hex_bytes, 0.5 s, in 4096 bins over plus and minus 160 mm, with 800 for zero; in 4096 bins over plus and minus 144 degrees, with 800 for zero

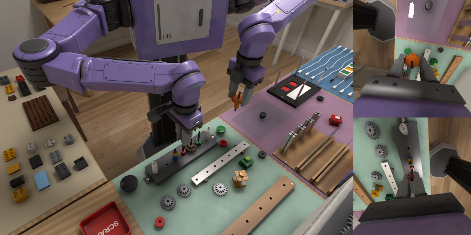R 20 501 414, 0 100 0, -61 0 79, 15. L 196 440 530, 0 100 0, 60 0 -80, 42. Base. Camera 1404, 0 71 71, 100 0 0

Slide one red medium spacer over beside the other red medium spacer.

801800897800800800FFF800800800800800800A7C800800800
